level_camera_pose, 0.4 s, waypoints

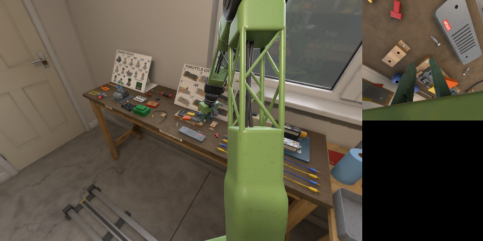R 142 599 761, -10 99 6, -86 -6 -51, 29. Head -12 38. Camera 652, 0 61 79, 100 0 0
R535650440490599506414494449029 E500500

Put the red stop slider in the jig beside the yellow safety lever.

R551657419492600500400492495029 E499500
